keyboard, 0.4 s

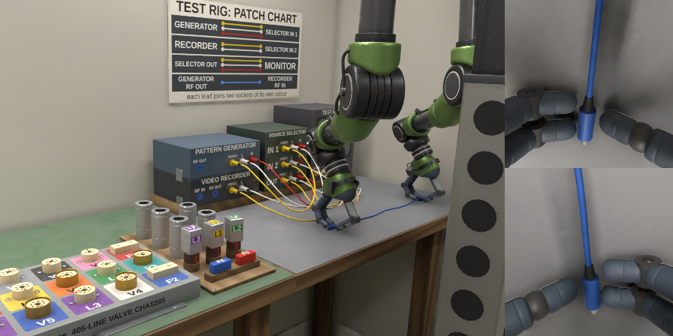R 542 415 1454, 2 100 8, -65 -5 76, 16, tips 0 -16 126, 12 17 129, -12 16 130. L 218 415 1170, -8 100 -1, 67 5 -74, 15, tips 0 16 126, 12 -17 129, -12 -16 130. Base. Camera 413, 1 21 98, 100 -3 0

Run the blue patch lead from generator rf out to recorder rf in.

R> w1 x16 thumb 0 9 -5 index 0 -8 -3 middle 0 -8 -3 L> x15 thumb 0 -7 -4 index 0 7 -3 middle 0 6 -3
